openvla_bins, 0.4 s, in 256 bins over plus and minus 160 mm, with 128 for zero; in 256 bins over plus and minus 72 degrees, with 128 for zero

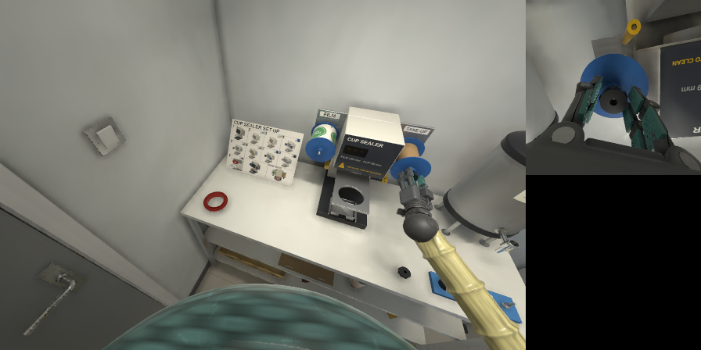R 572 10 747, 38 -66 65, -83 -55 -8, 46. Base. Camera 841, 0 -70 -72

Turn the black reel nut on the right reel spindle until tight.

128 128 129 107 165 92 124 128 128 128
